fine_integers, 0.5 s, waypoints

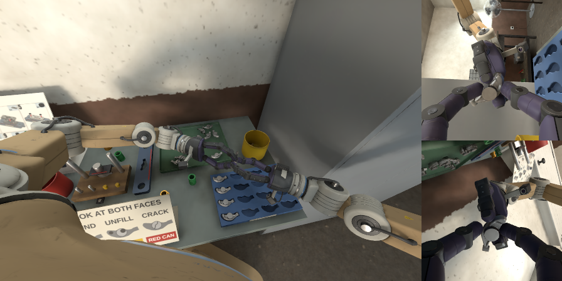R 361 71 972, 2 100 -2, -89 3 45, 19, tips 0 -19 147, 0 17 146. L 359 87 973, 0 -100 1, -9 -1 -100, 18, tips 0 18 146, 0 -17 146. Base. Head 25 47. Camera 96 34 1346, 62 28 -73, 42 -91 0
36076,7138,97201,-9451,15682,15174,1890,0,-1855,14653,0,1695,14640,35945,8708,97290,945,-21710,21820,1764,0,1773,14557,0,-1651,14621,0,0,0,4309,8195

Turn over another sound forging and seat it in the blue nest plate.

36024,7153,97245,-9453,15672,15183,45,0,-781,14189,0,148,14086,35955,8702,97330,951,-21722,21816,313,0,1476,14458,0,-1247,14521,7,-8,-2,4282,8193
